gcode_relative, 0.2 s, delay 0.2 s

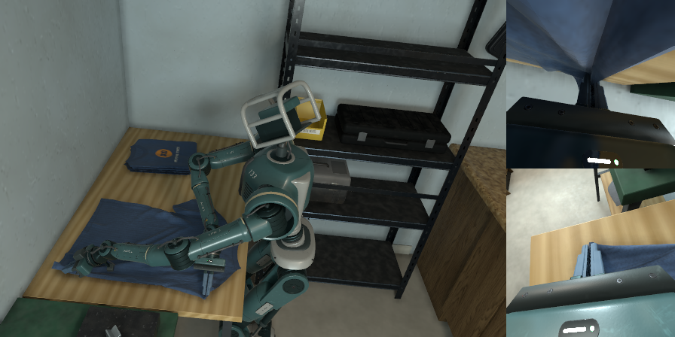R 243 273 824, 1 74 -67, 100 -1 0, 3. L 761 235 824, 82 1 -57, -1 100 0, 3. Base. Camera 140 1253 2025, -1 -83 -55, -99 -5 9

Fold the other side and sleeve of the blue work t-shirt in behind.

T1 G91 G1 X-1.9 Y0.6 Z-0.5 A0.0 B0.0 C0.0 S1.3
T2 G91 G1 X-0.1 Y1.3 Z0.1 A0.0 B0.0 C0.0 S3.1
